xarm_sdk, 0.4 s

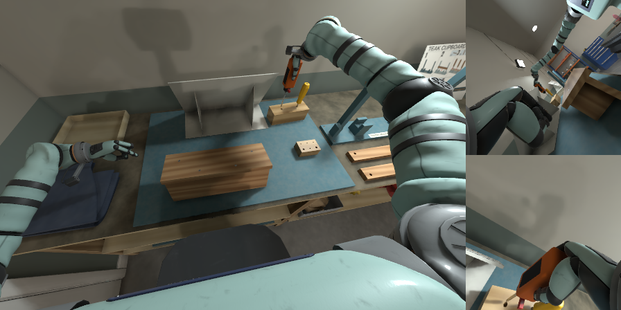R 689 -360 253, 9 9 -99, 95 -31 6, 34, tips 0 14 102, 17 58 105, 7 61 107. L 453 259 150, 13 -63 -77, -16 75 -64, 0, tips 18 -37 68, 14 -40 104, 5 -36 63. Base. Head -10 52. Camera 104 -13 595, 55 -11 -83, -17 -98 1
right.set_servo_cartesian([688.8, -360.5, 253.3, 176.4, -6.6, 72.2])
right.set_gripper_position(354)
right.move_thumb(0.1, 13.6, 102.2)
right.move_index(17.1, 58.2, 105.1)
right.move_middle(6.7, 61.3, 106.9)
left.set_servo_cartesian([452.9, 259.2, 150.4, -140.1, -0.2, -168.4])
left.set_gripper_position(0)
left.move_thumb(17.7, -37.0, 67.6)
left.move_index(14.5, -39.8, 104.5)
left.move_middle(5.1, -36.4, 62.7)
base.move(0.0, 0.0, 0.0)
head.move(-10.1, 52.0)

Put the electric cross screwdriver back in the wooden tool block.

right.set_servo_cartesian([683.0, -364.2, 249.0, 176.5, -6.6, 72.2])
right.set_gripper_position(199)
right.move_thumb(12.3, 59.3, 82.5)
right.move_index(17.0, 28.6, 90.6)
right.move_middle(4.4, 36.2, 96.6)
left.set_servo_cartesian([452.6, 259.2, 150.5, -140.1, -0.1, -168.4])
left.move_thumb(18.1, -37.4, 67.8)
left.move_index(14.3, -39.8, 104.8)
left.move_middle(5.1, -36.1, 62.9)
head.move(-9.9, 52.0)
